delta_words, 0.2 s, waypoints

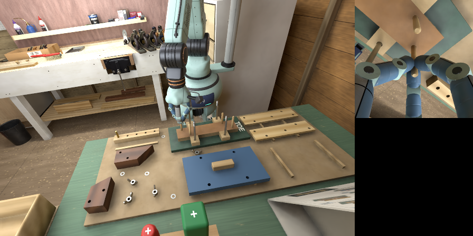R -31 415 534, -1 100 -2, -92 -2 -39, 3, tips 0 -8 146, 8 5 146, -10 5 146. Base. Camera 522, -7 61 79, 99 11 0

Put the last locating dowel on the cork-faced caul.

R down 1 close 3t500506497i489496494m511495494 B500500500
